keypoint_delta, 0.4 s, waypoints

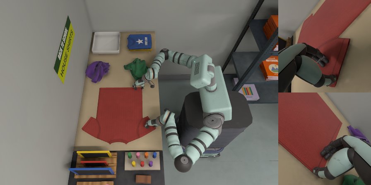R -20 1312 826, 0 100 0, -100 0 0, 31, tips 13 18 104, 18 61 105, 3 61 105. L 66 1315 518, 0 100 0, 100 0 0, 31, tips 13 -18 104, 18 -61 105, 4 -61 105. Base. Camera 2129, -1 86 52, 100 1 0

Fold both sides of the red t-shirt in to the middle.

R500502501504501499495501499t500500500i500500500m500500500 L500503500505499500496499500t500501501i500499500m500500500 B500500500
